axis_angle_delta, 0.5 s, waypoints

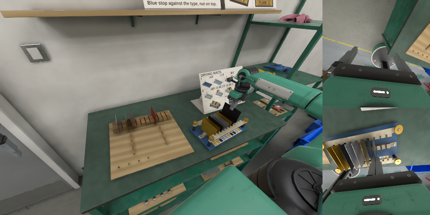R 396 -714 162, 0 0 -100, -6 -100 0, 0. L 553 287 264, 0 0 -100, 0 -100 0, 110. Base. Head -32 38. Camera 127 -47 623, 67 -41 -62, -53 -85 0

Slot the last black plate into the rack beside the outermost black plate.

right position: -0.1 0.0 -0.6
left position: 0.0 0.0 0.0; rotation: -0.74 -0.67 -0.06 0.1
base: 0.0 0.0 0.0
